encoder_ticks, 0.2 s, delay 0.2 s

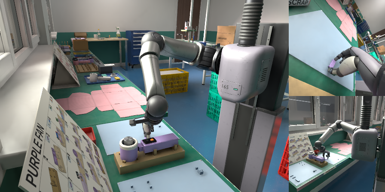R joints 111 23 43 98 107 88 -2, 430 -154 15, -1 1 -100, -45 -89 0, 17, tips 12 19 105, 13 59 105, 5 37 62, -8 34 55. Torso joints 663. Base. Camera 878 379 448, -59 -73 -35, -78 63 1
3312,2312,2536,3167,3264,3049,2021,17,12,19,105,13,59,105,5,37,62,-8,34,55,663,0,0,2048

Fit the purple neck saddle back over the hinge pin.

3307,2311,2534,3165,3261,3044,2022,0,13,36,100,15,42,101,5,37,60,-8,34,53,663,0,0,2048
